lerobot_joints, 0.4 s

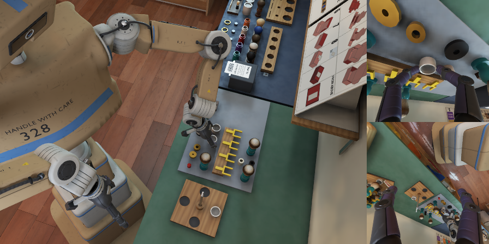R joints 115 1 -109 107 -54 11 34, 325 1 273, 6 21 -98, -97 25 0, 126, tips 0 -74 146, 0 74 147. L joints 68 59 -118 108 -56 -48 111, 279 472 36, 19 37 -91, -89 45 0, 32, tips 0 25 145, 0 -24 146. Torso joints 615. Base. Camera 661 -63 1151, -39 38 -84, 66 75 2
{"right_j1.pos": 114.9, "right_j2.pos": 0.6, "right_j3.pos": -109.5, "right_j4.pos": 107.1, "right_j5.pos": -53.5, "right_j6.pos": 11.1, "right_j7.pos": 33.6, "right_grip.pos": 100, "right_thumb_x.pos": 0.0, "right_thumb_y.pos": -74.5, "right_thumb_z.pos": 146.1, "right_index_x.pos": 0.0, "right_index_y.pos": 73.7, "right_index_z.pos": 146.7, "left_j1.pos": 67.6, "left_j2.pos": 59.3, "left_j3.pos": -117.6, "left_j4.pos": 108.4, "left_j5.pos": -56.1, "left_j6.pos": -47.7, "left_j7.pos": 111.1, "left_grip.pos": 26, "left_thumb_x.pos": 0.0, "left_thumb_y.pos": 24.8, "left_thumb_z.pos": 145.4, "left_index_x.pos": 0.0, "left_index_y.pos": -24.3, "left_index_z.pos": 146.4, "t1.pos": 614.7, "forward.pos": 0.0, "left.pos": 0.0, "turn_left.pos": 0.0}

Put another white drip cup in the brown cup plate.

{"right_j1.pos": 115.0, "right_j2.pos": 0.6, "right_j3.pos": -109.4, "right_j4.pos": 107.1, "right_j5.pos": -53.5, "right_j6.pos": 11.2, "right_j7.pos": 33.6, "right_grip.pos": 100, "right_thumb_x.pos": 0.0, "right_thumb_y.pos": -74.4, "right_thumb_z.pos": 146.1, "right_index_x.pos": 0.0, "right_index_y.pos": 73.6, "right_index_z.pos": 146.8, "left_j1.pos": 78.6, "left_j2.pos": 63.5, "left_j3.pos": -114.6, "left_j4.pos": 121.4, "left_j5.pos": -75.6, "left_j6.pos": -43.1, "left_j7.pos": 124.0, "left_grip.pos": 14, "left_thumb_x.pos": 0.0, "left_thumb_y.pos": 16.9, "left_thumb_z.pos": 143.4, "left_index_x.pos": 0.0, "left_index_y.pos": -11.5, "left_index_z.pos": 143.0, "t1.pos": 614.1, "forward.pos": 0.2, "left.pos": 0.1, "turn_left.pos": 0.0}
